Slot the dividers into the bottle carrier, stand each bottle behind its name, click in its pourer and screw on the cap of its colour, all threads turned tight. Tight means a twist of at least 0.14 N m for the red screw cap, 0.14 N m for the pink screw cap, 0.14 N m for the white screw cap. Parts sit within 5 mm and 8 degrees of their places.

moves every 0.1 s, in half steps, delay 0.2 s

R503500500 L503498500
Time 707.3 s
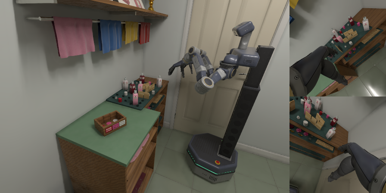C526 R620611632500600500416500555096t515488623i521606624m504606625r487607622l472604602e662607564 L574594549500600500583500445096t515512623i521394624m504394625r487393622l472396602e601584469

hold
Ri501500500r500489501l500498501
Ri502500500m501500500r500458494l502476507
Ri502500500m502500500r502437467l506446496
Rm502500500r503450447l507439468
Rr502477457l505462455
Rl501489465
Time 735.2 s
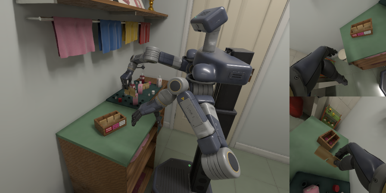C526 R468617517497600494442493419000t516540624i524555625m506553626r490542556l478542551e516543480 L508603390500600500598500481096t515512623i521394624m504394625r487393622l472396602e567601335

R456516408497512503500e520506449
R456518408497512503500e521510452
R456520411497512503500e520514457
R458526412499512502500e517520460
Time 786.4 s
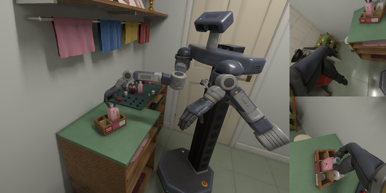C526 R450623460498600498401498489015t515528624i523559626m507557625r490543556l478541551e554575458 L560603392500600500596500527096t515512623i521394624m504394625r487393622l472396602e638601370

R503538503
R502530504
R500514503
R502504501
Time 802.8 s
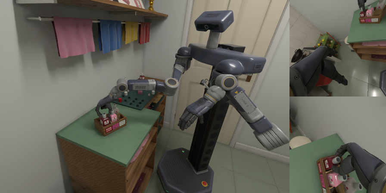C526 R441634450498600498400498499038t516521624i523574625m506573625r490540562l479539557e545587464 L560603392500600500596500527096t515512623i521394624m504394625r487393622l472396602e638601371

R518440553500490500500r500500502l500500501
R528448577500486500500r500500502l500500502e516480487
R534468592500484500500r500500502e513486490
R536484599500482500500e504490495
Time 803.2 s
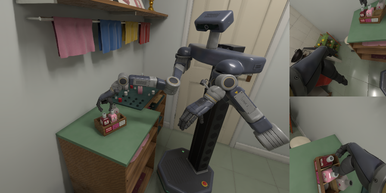C526 R443623458498600498400498494037t515520624i523573625m506573625r490540565l479539558e548582462 L560603392500600500596500527096t515512623i521394624m504394625r487393622l472396602e638601371

R536494601501482498500e494494501
R536500601501482498500
R536502601501482498500
R536502601501482498500
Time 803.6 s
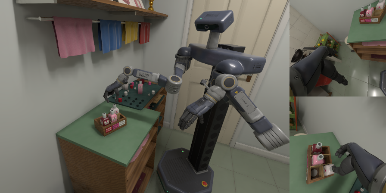C526 R451620479498600498402498482037t515521624i523573625m506573625r490540566l478539560e548581461 L560603392500600500596500527096t515512623i521394624m504394625r487393622l472396602e638601370

R536502601501482498500e460500521
R536504599501482498500e453498526
R536504599501482498500e447502534
R536502601501482498500e440504542
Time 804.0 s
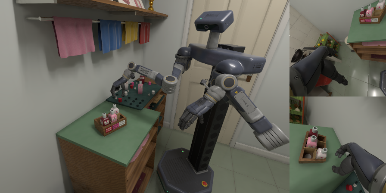C526 R459620501499600498405498468037t515521624i523573625m506573625r490540566l478539560e539582466 L560603392500600500596500527096t515512623i521394624m504394625r487393622l472396602e638601371

R536502601500482500500e438502548
R538502600500482500500e435506561
R538504600501482498500e436508569
R535504600501482498500e438506576
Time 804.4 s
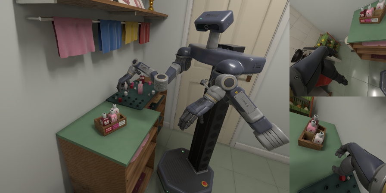C526 R467621522499600498410498456037t515521624i523573625m506573625r490540566l478539560e526583477 L560603392500600500596500527096t515512623i521394624m504394625r487393622l472396602e638601371

R535504600501482498500e441500583
R538502600501482498500e442478584
R538502600500484500500e444454586
R536502599500484500500e450442591
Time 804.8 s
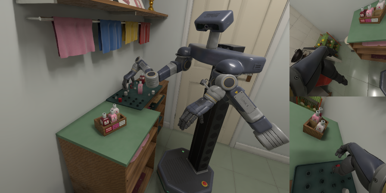C526 R474622544500600499417500444037t515521624i523573625m506573625r490540566l478539560e512582494 L560603392500600500596500527096t515512623i521394624m504394625r487393622l472396602e638601371

R537502597501482498500e459442598
R536502599503482500500e470442601
R538502600502482501500e480446605
R538502600500482500500e489450609
